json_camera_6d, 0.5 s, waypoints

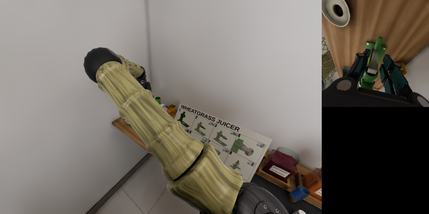R -87 -40 940, 29 90 33, 63 -44 64, 37. Base. Head -39 34. Camera 637, 0 -83 -56
{"arm": {"position": [-0.087, -0.040, 0.940], "rotation": [-0.717, -0.024, 0.696, 0.633, -0.439, 0.638], "gripper": 0.037}, "base": [0.000, 0.000, 0.000], "head": [-0.684, 0.599]}

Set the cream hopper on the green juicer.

{"arm": {"position": [-0.091, -0.052, 0.936], "rotation": [-0.719, -0.024, 0.695, 0.632, -0.440, 0.638], "gripper": 0.040}, "base": [0.000, 0.000, 0.000], "head": [-0.682, 0.599]}
